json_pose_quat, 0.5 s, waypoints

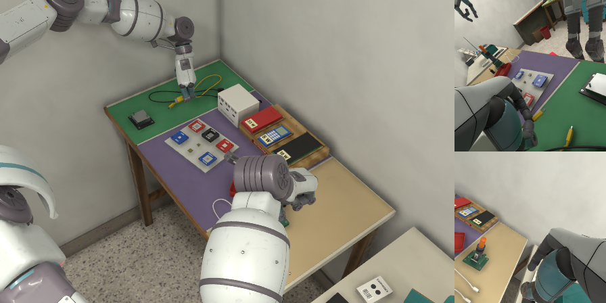R 579 -382 343, 0 0 -100, 100 0 0, 13, tips 21 34 153, 23 82 154, 9 54 93. L 750 370 65, 4 0 -100, 32 95 2, 0, tips 25 -48 134, 28 -65 136, 8 -55 79. Base. Camera 87 -815 1234, 40 55 -74, 82 -58 1
{"right": {"position": [0.579, -0.382, 0.343], "rotation": [0.000, -0.707, -0.707, 0.000], "gripper": 0.013, "thumb": [0.021, 0.034, 0.153], "index": [0.023, 0.082, 0.154], "middle": [0.009, 0.054, 0.093]}, "left": {"position": [0.750, 0.370, 0.065], "rotation": [0.022, 0.163, 0.986, 0.006], "gripper": 0.000, "thumb": [0.025, -0.048, 0.134], "index": [0.028, -0.065, 0.136], "middle": [0.008, -0.055, 0.079]}, "base": [0.000, 0.000, 0.000]}

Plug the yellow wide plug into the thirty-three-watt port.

{"right": {"thumb": [0.022, 0.033, 0.153], "index": [0.023, 0.082, 0.155]}, "left": {"position": [0.755, 0.332, 0.113], "rotation": [0.063, 0.344, 0.937, -0.011], "thumb": [0.025, -0.054, 0.130], "index": [0.029, -0.059, 0.132]}}
